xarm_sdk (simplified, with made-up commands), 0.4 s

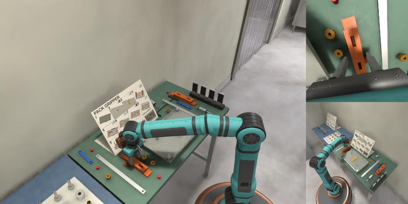R 591 298 56, 0 0 -100, 2 100 0, 54. Base. Camera -21 850 1130, 50 -59 -63, -77 -63 -2
arm.set_servo_cartesian([591.2, 298.0, 56.4, 180.0, 0.0, 179.1])
arm.set_gripper_position(421)
base.move(0.0, 0.0, 0.0)

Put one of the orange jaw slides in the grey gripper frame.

arm.set_servo_cartesian([591.1, 298.0, 27.6, 179.9, 0.0, 179.1])
base.move(-0.2, 0.1, 0.0)
